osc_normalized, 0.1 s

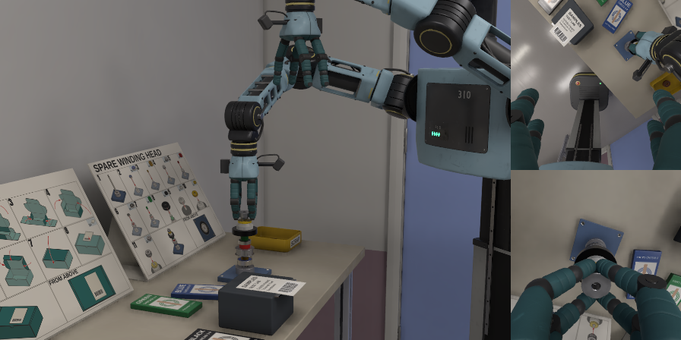R 529 -218 155, 0 0 -100, 50 87 1, 0, tips 19 -7 130, 19 8 131, -19 8 131, -19 -7 131. L 470 -71 458, 0 0 -100, 0 -100 0, 112, tips 19 66 131, 19 -66 131, -19 -66 131, -19 66 131. Base. Camera 1129 1090 498, -43 -89 -17, -90 43 -1

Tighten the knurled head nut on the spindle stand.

[0.000, 0.000, 0.000, 0.007, -0.001, 0.340, 0.87, 0.001, -0.028, 0.003, 0.000, 0.033, 0.002, 0.000, 0.033, 0.001, 0.000, -0.032, 0.002, 0.000, 0.000, 0.000, 0.000, 0.000, 0.000, -1.00, 0.000, 0.000, 0.000, 0.000, 0.000, 0.000, 0.000, 0.000, 0.000, 0.000, 0.000, 0.000, 0.000, 0.000, 0.000]
